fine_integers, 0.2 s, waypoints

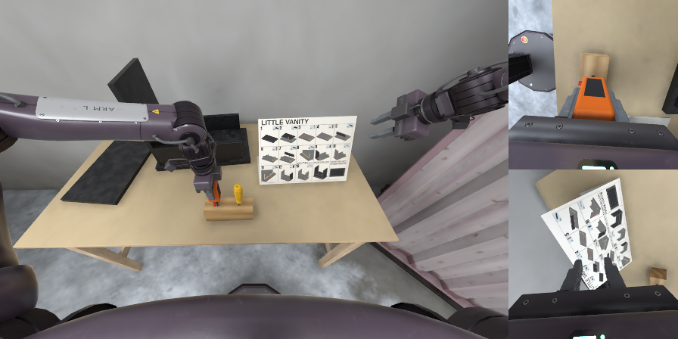R 560 -372 1113, 54 27 -80, -84 21 -50, 36. L 453 143 935, 0 -1 -100, 100 3 0, 42. Base. Head 0 50. Camera 133 -2 1432, 64 0 -77, 0 -100 0
56040,-37208,111324,-16468,18863,-2114,3581,45278,14315,93511,21851,22511,-76,4182,0,0,0,-15,8714

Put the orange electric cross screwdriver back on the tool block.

56003,-37220,111304,-16468,18858,-2121,3581,45278,14315,92711,21869,22479,30,6982,10,-2,-2,-45,8743
